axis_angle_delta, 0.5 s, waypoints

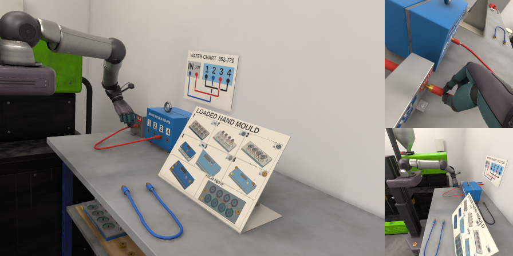R 592 253 67, 29 4 -96, 0 -100 -4, 0, tips 12 34 124, 19 53 126, 6 44 64, -10 42 57, -22 41 52. Base. Camera -128 -1103 464, 62 74 -24, 78 -62 11

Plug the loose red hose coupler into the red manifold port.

position: 1.5 0.7 0.0; rotation: 0.19 -0.97 0.13 0.5; thumb: 0.3 0.8 -0.2; index: -0.1 -1.1 -0.4; middle: 0.0 -0.1 0.5; ring: 0.0 -0.1 0.5; little: 0.0 -0.2 0.4
base: 0.0 0.0 0.0
